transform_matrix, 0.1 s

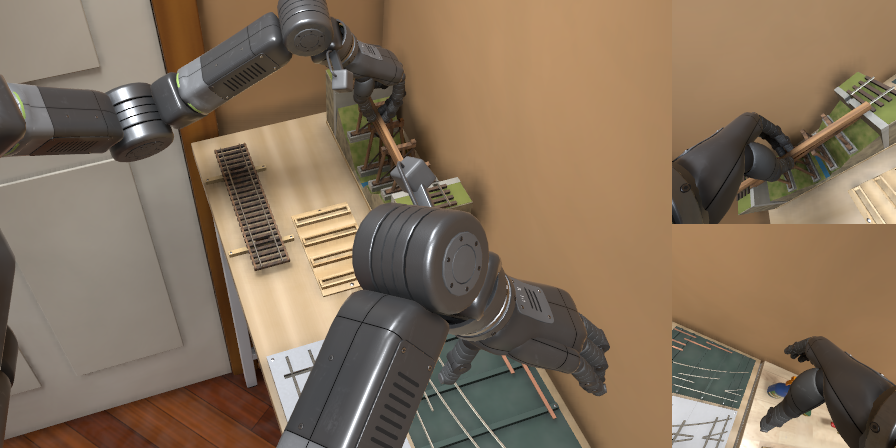R 571 -157 361, 0 0 -100, 100 0 0, 96, tips 15 -12 123, 21 106 124, 4 106 125, -13 107 122, -28 104 102. L 562 412 165, 2 7 -100, -99 -17 -3, 4, tips 15 -37 124, 23 -56 125, 6 -56 125, -9 -40 59, -20 -39 54. Base. Camera 365 -481 964, 9 64 -76, 99 -15 -1
right matrix: 0.000 1.000 -0.003 0.571 1.000 0.000 -0.001 -0.157 -0.001 -0.003 -1.000 0.361; gripper: 0.096; thumb: 0.015 -0.012 0.123; index: 0.021 0.106 0.124; middle: 0.004 0.106 0.125; ring: -0.013 0.107 0.122; little: -0.028 0.104 0.102
left matrix: 0.169 -0.986 0.018 0.562 -0.983 -0.167 0.069 0.412 -0.065 -0.029 -0.997 0.165; gripper: 0.004; thumb: 0.015 -0.037 0.124; index: 0.023 -0.056 0.125; middle: 0.006 -0.056 0.125; ring: -0.009 -0.040 0.059; little: -0.020 -0.039 0.054
base: 0.000 0.000 0.000

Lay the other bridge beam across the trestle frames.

right matrix: 0.000 1.000 -0.003 0.571 1.000 0.000 0.000 -0.157 0.000 -0.003 -1.000 0.361
left matrix: 0.178 -0.984 0.023 0.595 -0.981 -0.175 0.079 0.416 -0.074 -0.037 -0.997 0.171; gripper: 0.000; thumb: 0.016 -0.047 0.122; index: 0.023 -0.052 0.124; middle: 0.006 -0.052 0.123; ring: -0.010 -0.040 0.059
